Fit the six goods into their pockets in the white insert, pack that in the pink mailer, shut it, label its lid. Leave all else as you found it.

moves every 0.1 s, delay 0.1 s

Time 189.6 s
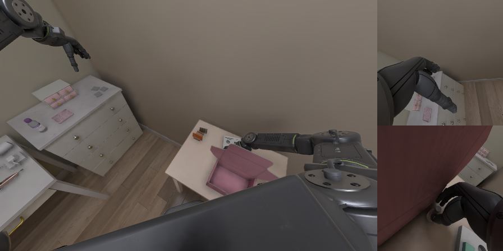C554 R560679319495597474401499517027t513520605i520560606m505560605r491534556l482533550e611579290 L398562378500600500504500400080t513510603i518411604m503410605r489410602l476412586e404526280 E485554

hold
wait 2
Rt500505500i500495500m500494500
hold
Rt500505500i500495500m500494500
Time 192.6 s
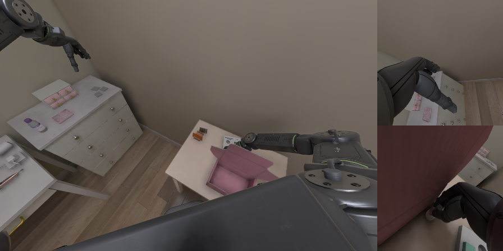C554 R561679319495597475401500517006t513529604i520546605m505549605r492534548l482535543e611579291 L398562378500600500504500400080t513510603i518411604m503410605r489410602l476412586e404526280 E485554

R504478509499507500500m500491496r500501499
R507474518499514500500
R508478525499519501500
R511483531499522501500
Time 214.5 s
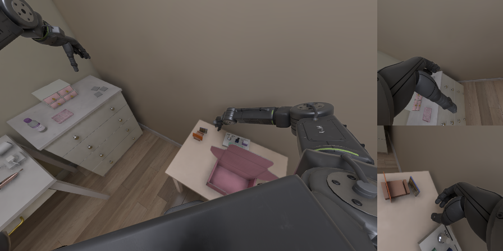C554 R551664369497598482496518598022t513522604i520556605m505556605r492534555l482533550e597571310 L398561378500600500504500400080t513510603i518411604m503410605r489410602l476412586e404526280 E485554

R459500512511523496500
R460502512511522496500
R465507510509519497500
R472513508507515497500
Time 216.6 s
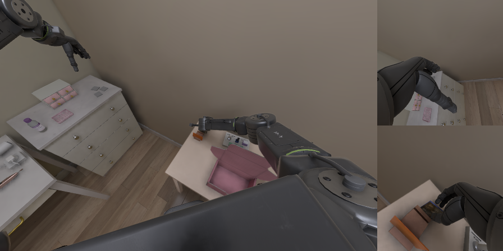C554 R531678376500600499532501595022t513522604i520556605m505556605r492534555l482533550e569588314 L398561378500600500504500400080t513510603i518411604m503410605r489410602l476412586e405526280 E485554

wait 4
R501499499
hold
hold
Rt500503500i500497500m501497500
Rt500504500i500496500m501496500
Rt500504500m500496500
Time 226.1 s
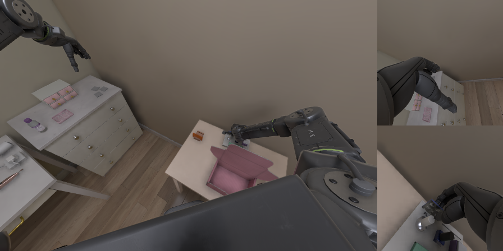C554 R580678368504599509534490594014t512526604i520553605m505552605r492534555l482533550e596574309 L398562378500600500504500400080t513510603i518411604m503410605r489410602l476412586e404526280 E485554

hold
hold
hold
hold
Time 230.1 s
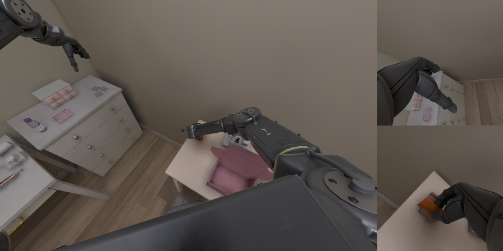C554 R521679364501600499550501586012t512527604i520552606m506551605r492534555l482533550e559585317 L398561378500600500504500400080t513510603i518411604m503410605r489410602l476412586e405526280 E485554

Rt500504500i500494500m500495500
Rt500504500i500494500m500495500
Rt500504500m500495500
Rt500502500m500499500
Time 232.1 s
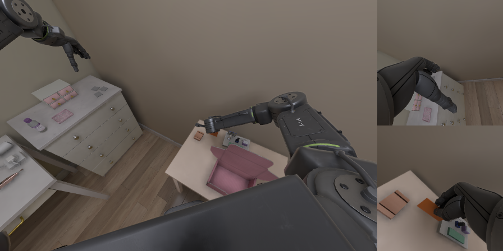C554 R548660360504600498545501589000t512534604i520543605m505544605r492534548l482534544e591566315 L398561378500600500504500400080t513510603i518411604m503410605r489410602l476412586e404526280 E485554

R565480488501495500500
R566484488501495500500r499501499l500501499
R566492491
R566501495502498499500
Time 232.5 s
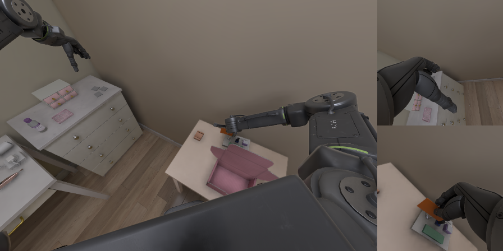C554 R569654357504600499540500592000t512534604i520543605m505544605r492535547l482535543e608559304 L398561378500600500504500400080t513510603i518411604m503410605r489410602l476412586e404526280 E485554

R563514502501500497500
R558526506501502496500
R549538508500503496500
R539544508500503497500
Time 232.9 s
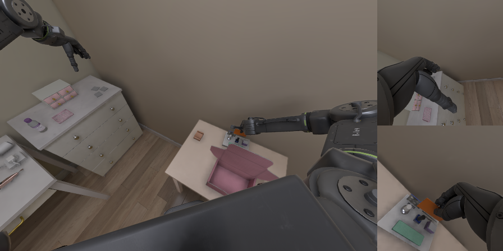C554 R588658358506600500539498592000t512534604i520543605m505544605r491535547l482535543e613560299 L398561378500600500504500400080t513510603i518411604m503410605r489410602l476412586e404526281 E485554

R525542505
R513534502
R504521500
hold
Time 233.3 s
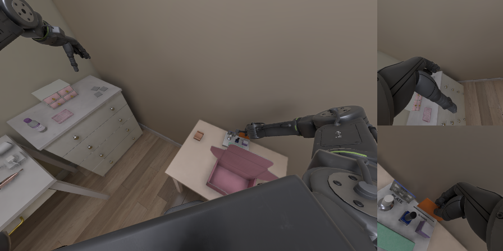C554 R598672360508600499541498591000t512534604i520543605m505544605r491535547l482535543e608567301 L398561378500600500504500400080t513510603i518411604m503410605r489410602l476412586e404526280 E485554

hold
hold
hold
hold
hold
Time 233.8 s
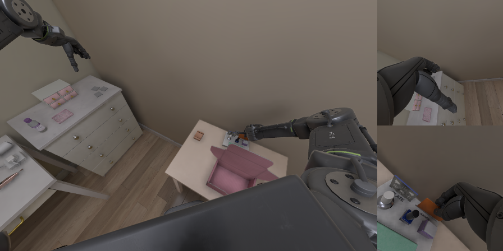C554 R599674360508600499542497591000t512534604i520543605m505544605r491535547l482535543e607569301 L398561378500600500504500400080t513510603i518411604m503410605r489410602l476412586e404526280 E485554

hold
R499499499
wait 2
R499499499501501498500
R499500498503502496500
R498500497504502495500
hold
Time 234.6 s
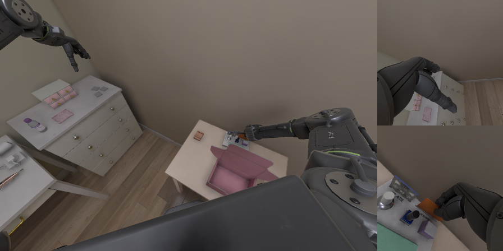C554 R599674360510600500542496590000t512534604i520543605m505544605r491535547l482535543e607570302 L398561378500600500504500400080t513510603i518411604m503410605r489410602l476412586e404526280 E485554

R499501498
R500502499
R500503499
R500503499
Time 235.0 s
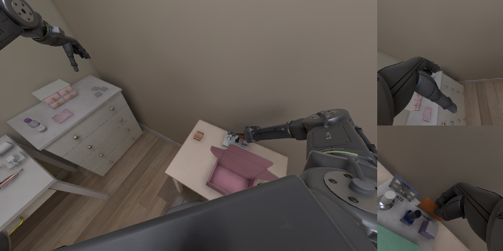C554 R598675360513599503543492590000t512534604i520543605m505544605r491535547l482535543e606571302 L398561378500600500504500400080t513510603i518411604m503410605r489410602l476412586e404526280 E485554

R498502499
R496501500t500510496r500501500
R496501501501500501500
R498502500502500503500
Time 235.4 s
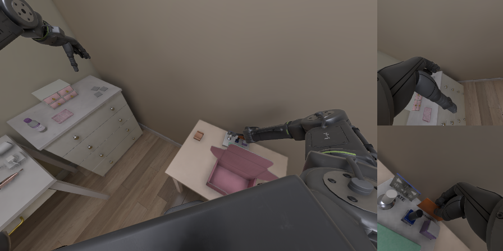C554 R598676360513599503543492590000t512534604i520543605m505544605r491535547l482535543e605572302 L398561378500600500504500400080t513510603i518411604m503410605r489410602l476412586e404526280 E485554

R500504499502500504500
R502505497502500505500
R502505497502500505500
R502505498502500504500
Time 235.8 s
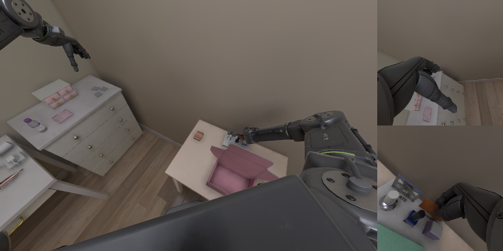C554 R598678360509599504543492590000t511534604i520543605m505544605r491536547l482535543e605573302 L398561378500600500504500400080t513510603i518411604m503410605r489410602l476412586e404526280 E485554

R501506498
hold
hold
R500500499
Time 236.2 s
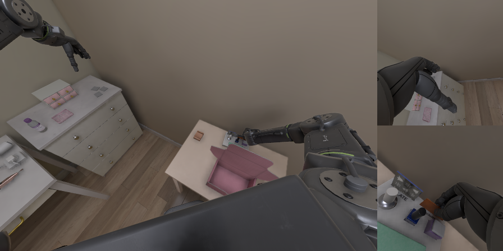C554 R598680360506600506544492590000t511534604i520543605m505544605r491536547l482535543e605574301 L398561378500600500504500400080t513510603i518411604m503410605r489410602l476412586e404526280 E485554

hold
hold
Rt501507498i499496499m500496498
Rt500502500i500499500m500499500
Rt500499500i500501500m500501500
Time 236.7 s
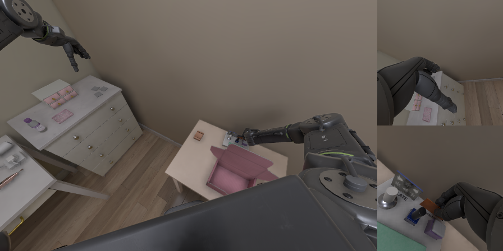C554 R598680360506600506544492590000t511534604i520543605m505544605r491536547l482535543e605574301 L398561378500600500504500400080t513510603i518411604m503410605r489410602l476412586e404526280 E485554

Rt500499500i500502500m500502500
Rt500498500i500502500m500502500
Rt500498500i500503500m500503500
Rt500495500i500507500m500506500r500500501l500500501
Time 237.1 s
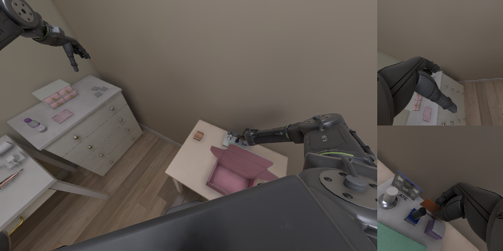C554 R598680360506600506544492590001t511532604i520544605m505546605r491536547l482535543e605574301 L398561378500600500504500400080t513510603i518411604m503410605r489410602l476412586e404526280 E485554

Rt501496500i500507500m500506500l500499503
Rr500498505
Rt501498500i500503500r500499503l501499504
Rl500500503
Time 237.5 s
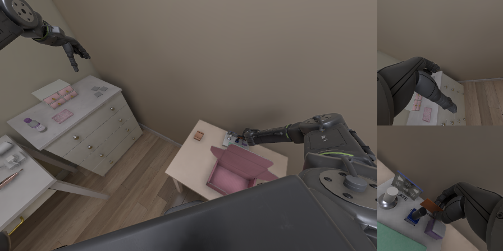C554 R598680360506600506544492590012t512527604i520552605m505552605r491534550l481534546e605574301 L398561378500600500504500400080t513510603i518411604m503410605r489410602l476412586e404526280 E485554

Rr500499503
Rm501501500l500500501
Rl500500501
Rr500500502
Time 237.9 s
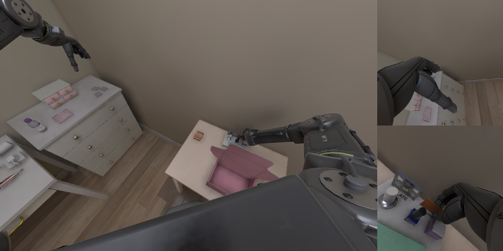C554 R598680360506600506544492590014t512526604i520553605m505553605r491533554l481534548e605574301 L398561378500600500504500400080t513510603i518411604m503410605r489410602l476412586e404526280 E485554

hold
Rl501500501
Rl501499501
hold
R500492499
R500482499
R495474494501499500500e512482497
R487470487502499500500
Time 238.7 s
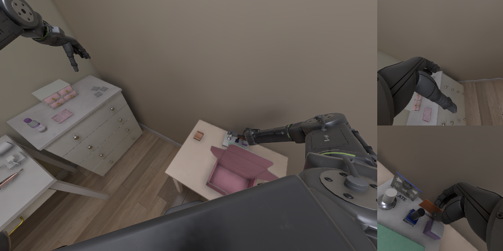C554 R598678360506600506544492590014t512526604i520553605m506553605r492533555l482533550e607573300 L398561378500600500504500400080t513510603i518411604m503410605r489410602l476412586e404526280 E485554

R476476478503498500500
R466485471504497500500
R465496472505496500500
R472506477505497500500
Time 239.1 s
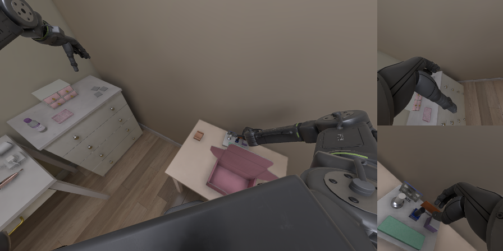C554 R592670354506599509542489590014t512526604i520553605m506553605r492533555l482533550e611568298 L398561378500600500504500400080t513510603i518411604m503410605r489410602l476412586e404526280 E485554

R482509486
R491507492502499500500
hold
hold
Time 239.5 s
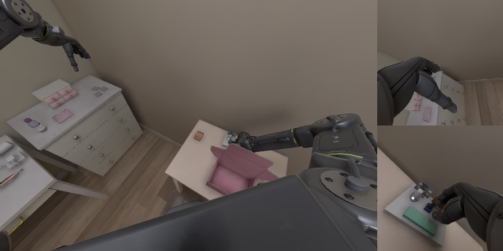C554 R585672349506599514539485591014t512526604i520553605m506553605r492533555l482533550e610571298 L398561378500600500504500400080t513510603i518411604m503410605r489410602l476412586e404526280 E485554

hold
Rt500498500i500501500m500501500
Rt500493500i500507500m500507500
Rt500488500i500512500m500512500
Rt500484500i500516500m500516500
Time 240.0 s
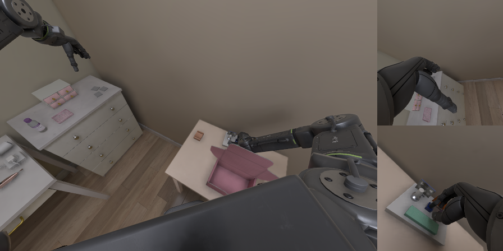C554 R584672349506599514539485591019t512524604i520555605m506555605r492533555l482533550e610571298 L398561378500600500504500400080t513510603i518411604m503410605r489410602l476412586e404526280 E485554

Rt500482500i500517500m500517500
Rt500482500i500518500m500517500
Rt501482499i500517499m500517500
hold
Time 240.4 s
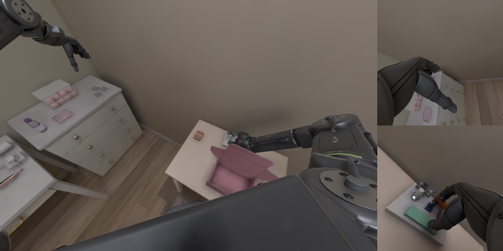C554 R584672349506599514539485591060t512503604i520576606m506576605r492533555l482533550e610571298 L398561378500600500504500400080t513510603i518411604m503410605r489410602l476412586e404526280 E485554

hold
Rt500498500
hold
hold
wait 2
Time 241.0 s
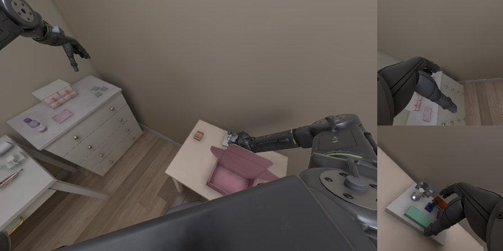C554 R584672349506599514539485591081t513492604i520587605m506587605r492533555l482533550e610571298 L398561378500600500504500400080t513510603i518411604m503410605r489410602l476412586e404526280 E485554

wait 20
R500500499500500499500
hold
hold
R500499499
hold
R500505500
R500514501e490509506
